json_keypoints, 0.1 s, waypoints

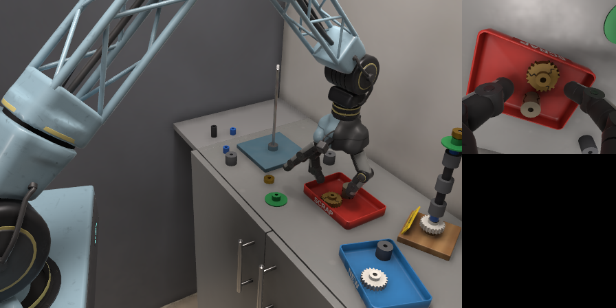R 699 349 870, 1 0 -100, -60 80 0, 59, tips 0 -42 176, 30 117 164, 0 40 179, -30 114 166. Camera 276 -498 1514, 17 83 -53, 98 -20 1
{"arm": {"points": [697.9, 348.5, 990.3, 722.3, 317.7, 870.4, 675.2, 380.5, 870.3], "thumb": [0.0, -41.7, 175.6], "index": [30.3, 116.6, 163.9], "middle": [0.0, 40.1, 178.5], "ring": [-30.3, 113.7, 166.0]}}

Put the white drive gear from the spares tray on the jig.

{"arm": {"points": [697.2, 321.9, 998.5, 722.2, 291.5, 878.3, 673.0, 354.5, 878.7], "thumb": [0.0, -42.1, 175.7], "index": [30.3, 123.6, 157.7], "middle": [0.0, 39.9, 178.6], "ring": [-30.3, 122.3, 159.1]}}
